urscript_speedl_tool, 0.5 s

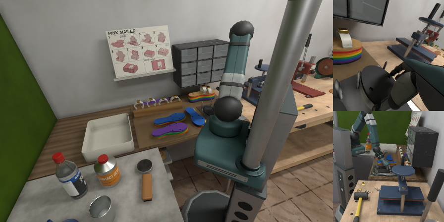R 404 627 1035, -23 94 26, 75 0 66, 55, tips 15 -1 125, 15 93 127, 6 45 63. Base. Camera 1581, -3 54 84, 100 6 0

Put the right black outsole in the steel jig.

speedl(in_tool([-0.014, 0.000, 0.038, -0.01, 0.01, 0.00]), a=5)
rq_move(105)
set_thumb([-0.001, -0.052, -0.001])
set_index([-0.002, 0.049, -0.003])
set_middle([0.000, 0.000, 0.000])
set_base([0.000, 0.000, 0.000])
